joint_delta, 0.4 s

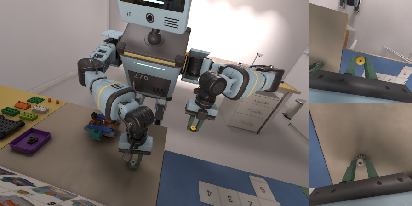R joints 121 -5 -95 57 89 -83 52, 582 64 27, 0 0 -100, 19 -98 0, 30. L joints 148 60 -107 125 -79 86 63, 432 269 141, 0 0 -100, -2 100 0, 23. Torso joints 269. Base. Camera 923 126 514, -85 -7 -52, -18 97 17

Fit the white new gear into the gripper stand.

R496499499496498502495500 L500500500500500500500477
